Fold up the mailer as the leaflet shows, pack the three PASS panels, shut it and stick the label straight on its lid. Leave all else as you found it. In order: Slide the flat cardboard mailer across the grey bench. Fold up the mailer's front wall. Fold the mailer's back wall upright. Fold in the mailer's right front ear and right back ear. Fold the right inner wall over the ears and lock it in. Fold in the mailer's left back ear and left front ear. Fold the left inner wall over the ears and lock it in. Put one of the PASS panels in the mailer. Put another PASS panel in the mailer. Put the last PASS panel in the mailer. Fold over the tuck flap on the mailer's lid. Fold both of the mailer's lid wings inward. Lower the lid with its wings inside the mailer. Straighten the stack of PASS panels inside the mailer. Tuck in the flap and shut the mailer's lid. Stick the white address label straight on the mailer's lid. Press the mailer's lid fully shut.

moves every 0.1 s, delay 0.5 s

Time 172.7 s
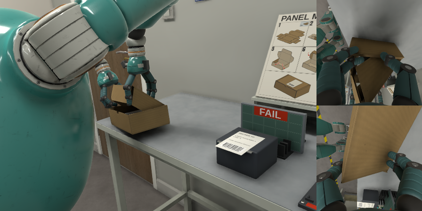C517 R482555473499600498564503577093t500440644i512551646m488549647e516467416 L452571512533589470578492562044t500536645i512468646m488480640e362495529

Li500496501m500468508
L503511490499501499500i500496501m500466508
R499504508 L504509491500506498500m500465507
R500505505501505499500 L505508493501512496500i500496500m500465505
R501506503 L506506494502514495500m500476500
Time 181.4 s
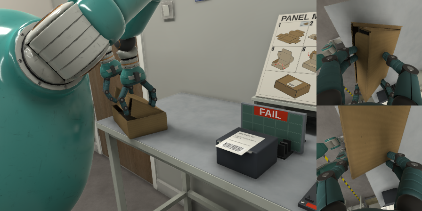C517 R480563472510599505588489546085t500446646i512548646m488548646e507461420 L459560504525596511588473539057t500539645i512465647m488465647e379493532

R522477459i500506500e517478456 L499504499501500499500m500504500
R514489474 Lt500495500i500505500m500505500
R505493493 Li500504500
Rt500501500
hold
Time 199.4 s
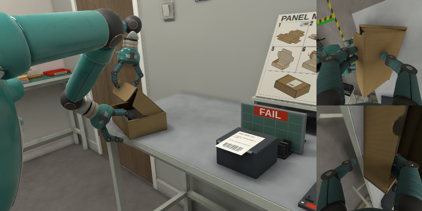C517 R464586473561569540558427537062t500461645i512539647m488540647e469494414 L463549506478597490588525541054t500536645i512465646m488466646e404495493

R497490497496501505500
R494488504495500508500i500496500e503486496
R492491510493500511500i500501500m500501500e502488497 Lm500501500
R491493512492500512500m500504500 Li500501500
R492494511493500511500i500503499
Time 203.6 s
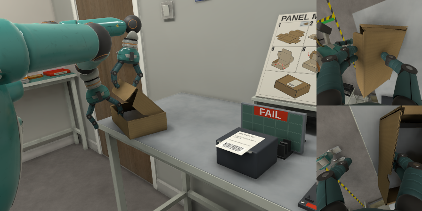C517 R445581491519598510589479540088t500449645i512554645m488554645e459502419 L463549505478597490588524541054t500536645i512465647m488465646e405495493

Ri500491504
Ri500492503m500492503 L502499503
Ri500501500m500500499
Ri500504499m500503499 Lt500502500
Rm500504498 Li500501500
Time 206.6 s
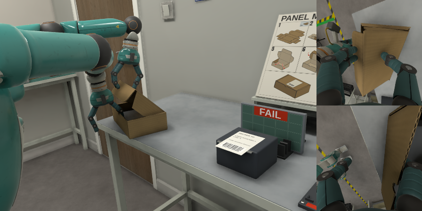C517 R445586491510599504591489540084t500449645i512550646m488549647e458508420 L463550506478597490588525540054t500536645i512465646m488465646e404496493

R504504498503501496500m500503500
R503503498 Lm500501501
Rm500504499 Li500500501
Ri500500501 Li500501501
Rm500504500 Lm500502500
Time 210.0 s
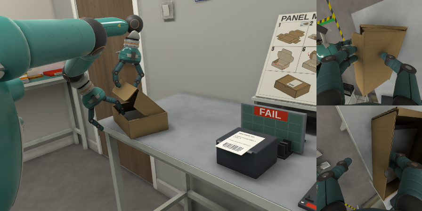C517 R448579492552582524575443534084t500449645i512550647m488551647e450497423 L465549506477597490588525540054t500536645i512465646m488465646e406495491

R496495499498496505500
R499500500 Li500502499
Lm500502499
hold
hold
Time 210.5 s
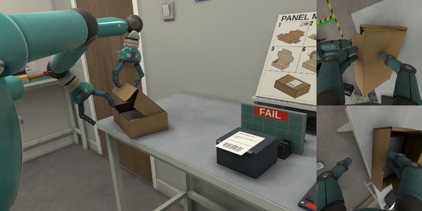C517 R438571491542586527574450545084t500449645i512550647m488550647e455490421 L465549506477597490588525540054t500536645i512465646m488465647e406495491

hold
R503498480502498496500t500503500i500496500m500496500e509485494 L498504499502500496500t500499500i500500501m500501501
R507496459505495492500t500510500i500488500m500488500e519474487 L494508497504500491500i500501501
R511493451507495491500t500510500m500488500e522473484 L491509496504500489500
R515491454506496491500t500509500i500488500m500488500e519477484 L491510496504500488500i500500501m500501500
R521490458505497492500t500505500i500488500m500488500e518479483 L491515496506500485500t500494499i500504499m500504499
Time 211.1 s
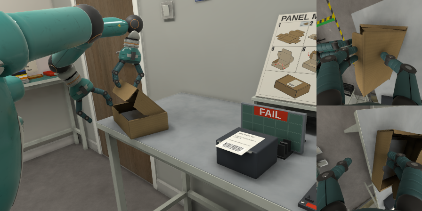C517 R438570491540588526574452547084t500449645i512550647m488550647e455490421 L465549506477597490588525540053t500536645i512465646m488466646e406495491

R525487461505497492500t500508500i500488500m500488500e519479481 L491516496508500481500i500504499
R526487461505497492500t500511500i500488500m500488500e520482480 L492516496507500482500t500495499i500505499m500505499
R527486461506498492500t500512500i500488500m500488500e520484479 L494512496505500485500t500496500i500504500m500505500
R529485462506498492500t500512500i500494500m500495500e518484478 L497509498504500489500i500504500
R527487463505498493500t500510500i500495500m500495500e517485478 L499507498503500493500t500497500i500504500m500504500
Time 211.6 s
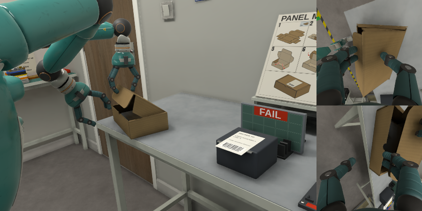C517 R445566469550577539562436546058t500460645i512535647m488535647e466477413 L461554505498600500591501541051t500534645i512465647m488466647e387496505

R517492476503499496500t500507498i500494498m500494498 L500504499t500497500i500504500m500505500
R507497492501500498500t500502500i500498500m500497500 L501502500500500499500t500497500i500504500
Rt500507498i500494498m500495498
Rt500515495i500489497m500489497 Lt500496500i500504500m500504500
Rt500501500i500499500m500499500 L500501500m500505500
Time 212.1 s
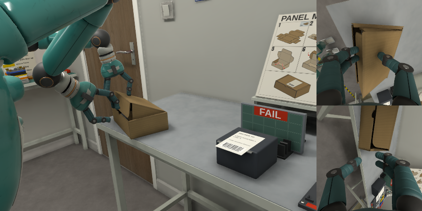C517 R458559450557566549551424542030t500475645i512522647m488522647e475470403 L459560504522597510588476540042t500528645i512469646m488469646e374498512

Rt500495503i500505502m500504502 Lm500504500
Rt500491503i500507502 Lt500498500i500502500m500503500
Lt500499500i500501500m500502500
Lm500501500
L499503500500500499500t500499500i500501500
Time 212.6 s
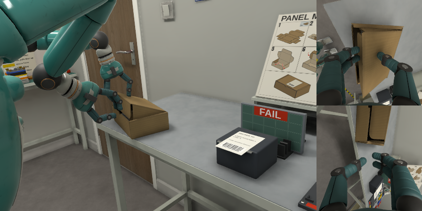C517 R462557446559563551548422540008t500488642i512512644m488513644e477468400 L459560503524597511588474540039t500527645i512471646m488471646e372499512

R500500500 L498505499501500498500m500501500
L497506498501500498500
L498506498501500498500t500499500i500501500m500501500
L498506498501500498500t500499500i500500499m500501500
L497505498500500500500t500504500i500496500m500496500
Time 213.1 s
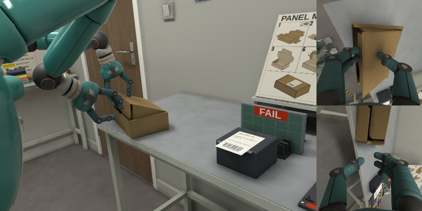C517 R462557446559563551548422540022t500480645i512519647m488519647e477468400 L459560503524596511588473540039t500527645i512471647m488471647e372499512

L497505497499500502500t500511499i500491499m500491499
L497505498498500504500t500512499i500491500m500491499
L497505498498500505500t500510499i500497500m500496499
L497504498498500504500t500508500
L497504498498500504500t500506501m500502500
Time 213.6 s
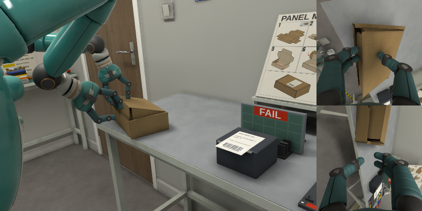C517 R461557446559563551548422540022t500480645i512519647m488519647e477468400 L457563503528595513587470539043t500529646i512469647m488469647e369500513

L497505499498500504500t500512500i500494500m500495500
L497505499498500505500t500513500i500493500m500493500
L498505499498500506500t500512500
L498505499498500505500
L498505499498501505500t500505501
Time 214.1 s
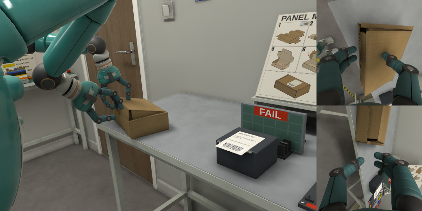C517 R461557446559563551548422540022t500480645i512519647m488519647e477468400 L455565501522597510588476540059t500539644i512463647m488463646e370500513

L498505499497501506500t500503501
L498504499497500505500t500501501
L499505500499500504500t500500501
L499506500499500503500t500498500
L500506500499500503500t500496500
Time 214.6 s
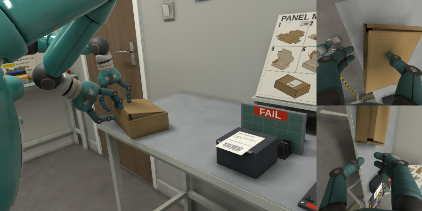C517 R461557446559563551548422540022t500480645i512519647m488519647e477468400 L453567500513599506590486541077t500550645i512457647m488456646e373501512

L500506500499500503500t500495500
L499507500499500503500t500494500
L498508500499500503500t500494500
L498508499t500493500
Lt500492500
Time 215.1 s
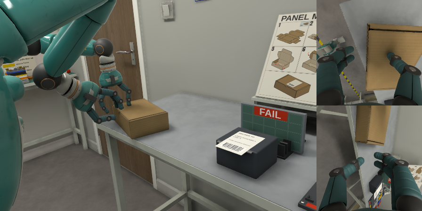C517 R461557446559563551548422540022t500480645i512519647m488519647e477468400 L453569500506600503591493541078t500551646i512457647m488456646e376502511

Lt500491500
Lt500490501
Lt500490501
Lt500489501
Lt500488501
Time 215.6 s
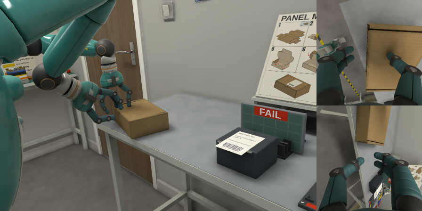C517 R461557446559563551548422540022t500480645i512519647m488519647e477468400 L453570500505600503591494541077t500550645i512457647m488456646e377503511

hold
R504499498 L497504499t500487500
R519497488501500498500 L496489499499500502500t500487500
R534495478503500497500e519493473 L499476499501503500500t500494501i500494500m500494500
R541494474503499497500e530498458 L509477499506514497500t500506500i500493500
R541494474503499497500e532504452 L514491497511525497500t500512500
R542496473503500496500e524498455 L516499497513530497500t500510499
R539496475503500496500e504480472 L516500497513530496500i500499500
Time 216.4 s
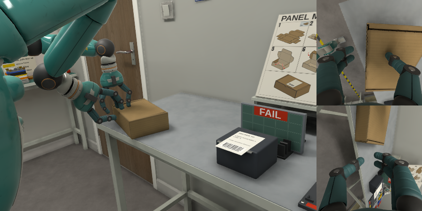C517 R465557444559562551547422540022t500480645i512519647m488519647e480468397 L452568500505600503591494541067t500540645i512457647m488456646e376502511

R533496479503500497500e479461499 L514499498511526496500t500503500e504496498
R529496482502501497500e484471499 L510501499509522497500
R530493483502501497500e509493469 L511497499509521496500
R534499477502500498500e530516437 L513504497511524497500
R540495474503500497500e529522418 L517500497513528496500
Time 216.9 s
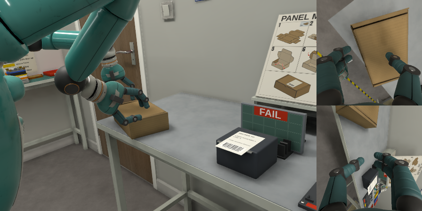C517 R485554431562556555543417536022t500480645i512519647m488519647e492466378 L459562500514598516599486504082t500549645i512450647m488451646e378498510

R541493473503500496500e518522416 L516499498513530496500
R540493474503500496500e507523419 L514499499513530496500
R540494475503500496500e499525422 L515500499513530496500
R541495474503500496500e491526430 L515504499513529496500
R542495473503499497500e485524438 L513511499511524496500
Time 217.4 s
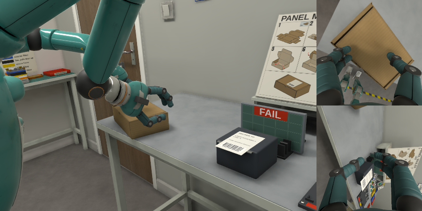C517 R503551420565550557538413532022t500480645i512519647m488519647e493459363 L466562499529592526589484457084t500551646i512450647m488451646e380497510

R541495474503499497500e483523448 L508520499508518498500
R542491474504500496500e482517457 L506517500504510498500
R537498476503500497500e487515472 L501523499
R523497486 L502515500499498500500m500500501
R508499497 L506514501498496501500
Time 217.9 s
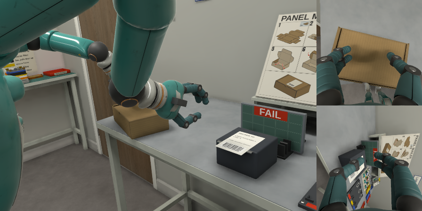C517 R525548406568543560532410528022t500480645i512519647m488519647e497471321 L475563498549583526552496415084t500551646i512450647m488451646e379497510

L513514501497493500500m500502503
L521513502496490499500m500504503
L524513500496489500500m500506504
L524513499496489499500m500510504
L525513500496489498500t500499500i500501500m500509503
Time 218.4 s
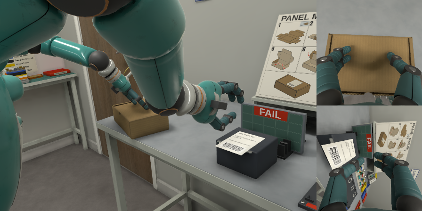C517 R542545395569536562527407524022t500480645i512519647m488519647e490479301 L478567498553580527542503409085t500551646i512450647m488448644e380501509

L523513501496490499500t500493500i500506500m500515502
L518513500496493499500t500483499i500514500m500524502
L511510500496495499500t500473497i500521498m500533501
L505499501t500473496i500519498m500536501
L503487499t500487498i500508499m500532501
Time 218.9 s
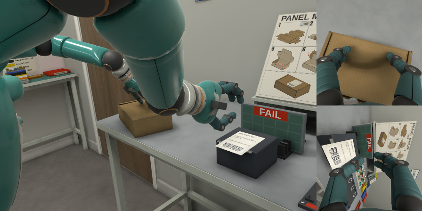C517 R542545395570536562528407524022t500480645i512519647m488519647e490479301 L488567498547580537558504418090t500550645i512450647m488437645e392503503

L502477499t500517502i500488501m500512501
L500472500t500528504i500478502m500489501
L499483499t500523502i500481501m500486501
Lm500490500
L501501501500500500500
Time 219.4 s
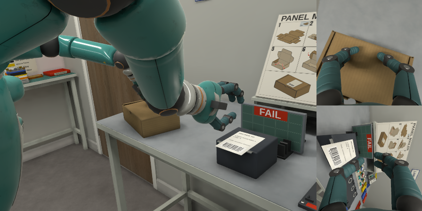C517 R543546396570537562528407524022t500480645i512519647m488519647e490480301 L495566498543581539565502424040t500523642i512472645m488462646e400503497

hold
Lt500501500
hold
hold
hold
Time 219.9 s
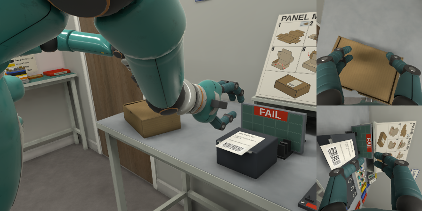C517 R543545396570536562528407524022t500480645i512519647m488519647e490480301 L495558498544581538565500424082t500550646i512450647m488451647e399499498

hold
R499504498501500499500
R492518492504501495500
R483532485507501491500
R479539482509500490500
R480540483510500490500
R487542489510500489500e519546522
R495541497508500490500e516551523
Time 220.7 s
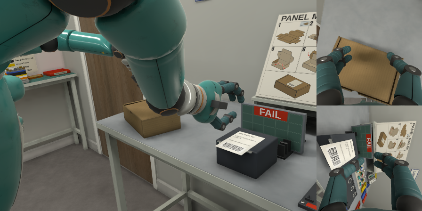C517 R542546395570534562526406522022t500480645i512519647m488519647e491481302 L495558498544581538565500424084t500551646i512450647m488450647e399499498

R506528505505501495500
R514510512502501498500t500503500i500496500m500495500
R512502511t500504500i500495500
R506501506m500494500
R503501502t500504501i500495500m500494500
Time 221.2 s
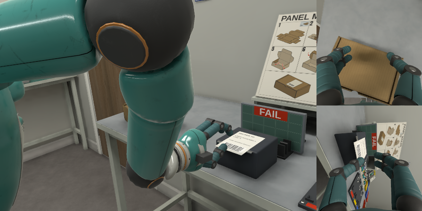C517 R533567388574510566508400506022t500480645i512519647m488519647e499501312 L495558498544581538565500424084t500551646i512450647m488450647e399500498

Rt500504501i500495500m500494500
Rt500504500i500495500m500494500
Rt500506500i500495500m500494500
Rt500506500i500495500m500495500
Rt500505500i500495500
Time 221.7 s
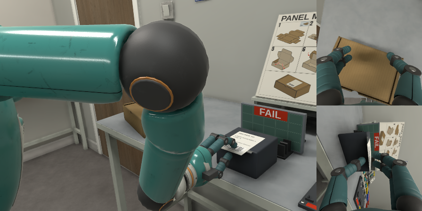C517 R538572392575505566504400503015t500483645i512515647m488514647e501505317 L495558498544581538565500424084t500551646i512450647m488450647e399500498

R500500500t500501500i500499500m500498499
Rt500506497i500496498m500494497
Rt500511494i500492496m500489495 L498499503496499499500t500491500i500508500m500508500
R500499500t500515492i500490495m500487494 L494497508489498497500t500488500i500512500m500512500
R499492499 L491496512484497496500t500489500i500512500m500512500
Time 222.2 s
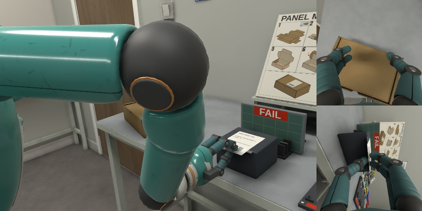C517 R538572392575505566504400503001t500490646i512508647m488507647e501505317 L495558498544581538565500424084t500551646i512450647m488450647e399500498

R498480498i500490495m500486494 L491495513482497495500i500510500m500505500
R496469499m500487494 L492494512482497495500t500497500i500505500m500505500
R494462502e491473483 L491495512482497496500t500496500i500504500m500504500
R491466513e496480495 L491496512482497496500t500496499i500503499
R484480526500502500500e506495514 L492495513482497495500t500486497i500511498m500510498
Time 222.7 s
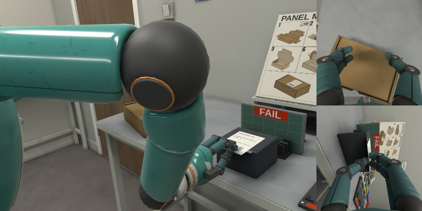C517 R538571392575505566504400503000t500492645i512506646m488506647e501504316 L493557500546583531567491426067t500542646i512458647m488458647e393500502

R477493536500503500500 L492497513482497496500t500496500i500503500m500503500
R474498542500504500500 L492495513483497496500t500502501i500498501m500499500
R473501543500504500500 L491496512483497496500
R472502544500503500500e513522552 L491496512482497495500
R473502543500503500500e508522555 L491496513482497495500
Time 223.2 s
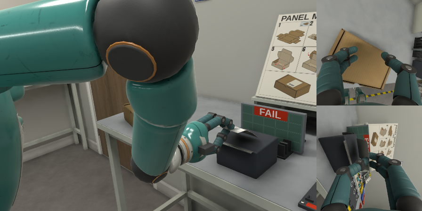C517 R536556394575505566504400503000t500493645i512505646m488505647e498494310 L489554505552585507568464436054t500536646i512466647m488465647e384503507

R473501544500504500500e504522556 L492497513483497496500
R473502543500504500500e499522555 L494497510487498497500
R472502543499504500500e495522555 L497499504493499498500
R472501543499504500500e490521554 L499499500498500499500
R473502544500503500500e486519552
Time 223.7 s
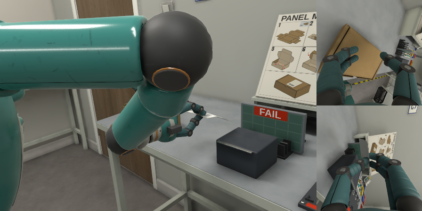C517 R520555418580506560505400503000t500493645i512505646m488505647e506505338 L484552512560577481566438459051t500535646i512467647m488466646e374510511

R473501544500503500500e482517550
R472502543500503500500e478517548
R472501543500504500500e475515547 L500501500
R473501544500504500500e472513545
R473502544500503500500e469512542
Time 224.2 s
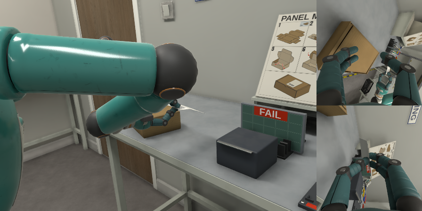C517 R505556441584506554505400503000t500493645i512505646m488505647e502517367 L482551515564571470564429471052t500535646i512467647m488466646e372513511

R473501544500503500500e467510540
R472502543500503500500e463509538
R472502543500503500500e460508536
R479500533500502500500e467504526
R490501516
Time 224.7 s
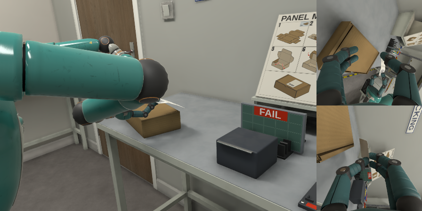C517 R490556465588505548505400502000t500493645i512505646m488505647e487525392 L482551515564571470564429470052t500535646i512467647m488466646e372513511

hold
hold
hold
hold
R502507501497501507500 L506502494
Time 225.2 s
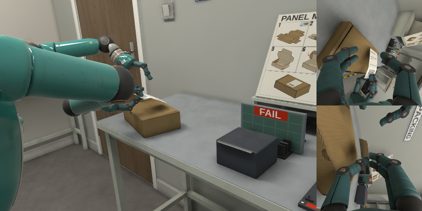C517 R477557485590505543505400502000t500493645i512505646m488505647e470528407 L481551515564571470564429470052t500535646i512466647m488466646e372513511

R505514501493503515500 L514505487
R504515501490502522500 L522509479500501500500
R501512500489500526500e511496493 L527511474
R500510500488500527500e512495493 L529513471500501500500
R500509500489500526500e509496494 L529512471
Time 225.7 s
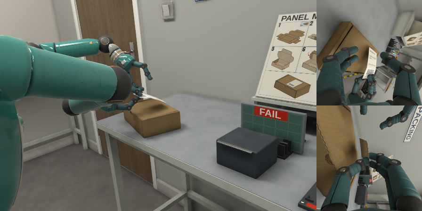C517 R477557485590505543505400502000t500493645i512505646m488505647e470528407 L482551515564571470564429470052t500535646i512466647m488466646e372513511

R500506500493500517500 L525514469500501500500
L520515470
Rt500512494i500491496m500487493 L509518481
Rt500509496i500493497m500490495 L501516495
R500499500t500503499i500498499m500497499 L495514502
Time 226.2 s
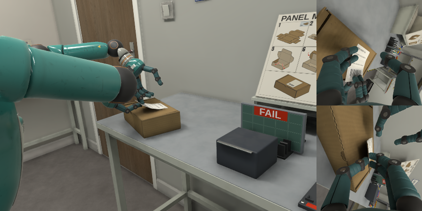C517 R478565485581547536543412519000t500493645i512505646m488505647e474528405 L494556504564571469564429470052t500535646i512466647m488466646e383515507

R502499501t500499500i500501500m500501500 L494515502
R503497501t500498500i500502500m500502500 L496513502i500493501
R504496502t500497500i500504500m500503500 L497512501500500501500i500490501m500492502
Rt500496500i500505500m500504500 Li500487501m500490502
Rt500491500i500508500m500509500 Li500485501m500488502
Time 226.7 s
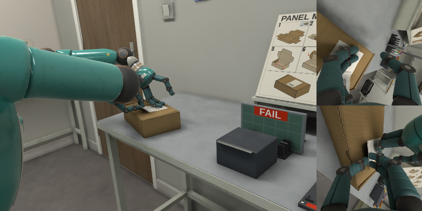C517 R478567485573561532555420525000t500492645i512505646m488505647e475527404 L502563493564571469563429469050t500535646i512469646m488467646e391519501

Rt500490500i500507501 Li500484501m500486502
Rt500491500 Li500482502m500485503
Rt500494501 Li500481502m500484503
R501499501 Li500480502m500483502
R502498501 Li500479501m500482502
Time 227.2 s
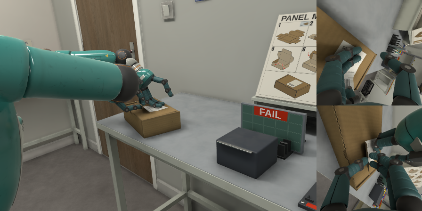C517 R478566485573561532555420524004t500488645i512510646m488509647e475527404 L501564493564571469563429469044t500535646i512475646m488473645e390519502

Li500478501m500481502
Rt500501500 Li500477501m500480502
Rt500502500 Li500476501m500479502
Li500476501m500479501
Rt500502500 Li500475501m500478501
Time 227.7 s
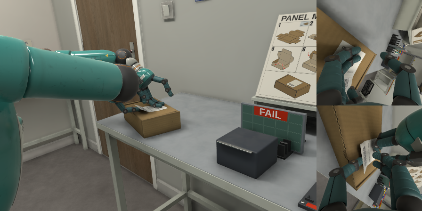C517 R478565485573561532555420524020t500478646i512515647m488515647e475527404 L501564493564571469563429468045t500535646i512473646m488472646e390519502

R499498500t500502500 Li500475501m500478501
R495494498 Li500474501m500477501
R486491495t500503499 Li500474500m500477500
R475489491 Li500474500
R463487487t500506498 L498511502m500478500
